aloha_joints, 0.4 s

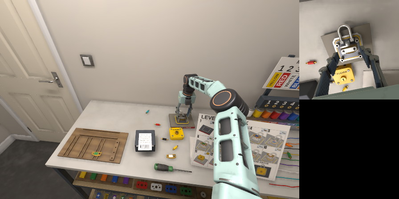R joints 16 76 44 47 -45 70 8, 705 -1 85, -1 1 -100, 15 -99 -1, 65. Torso joints 446. Base. Camera 4 146 773, 77 10 -63, 13 -99 0
[0.283, 1.327, 0.768, 0.824, -0.794, 1.218, 0.141, 0.47, 0.446, 0.000, 0.000, 0.000]

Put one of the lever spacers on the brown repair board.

[0.276, 1.357, 0.754, 0.814, -0.797, 1.192, 0.139, 0.47, 0.446, 0.000, 0.000, 0.000]
